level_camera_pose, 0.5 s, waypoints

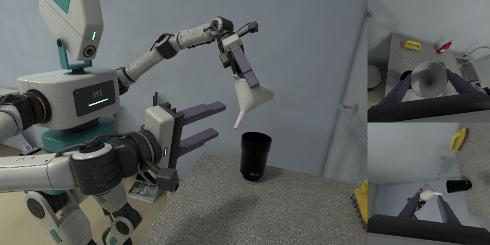R 68 170 455, 74 -4 67, -13 97 21, 58. L 201 148 622, 30 66 -69, -35 -59 -73, 110. Camera 1342, 0 36 93, 100 -1 0
R517543364574496567487597521058 L550537406530566431465441427110

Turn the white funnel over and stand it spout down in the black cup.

L556536406544570444446470421107
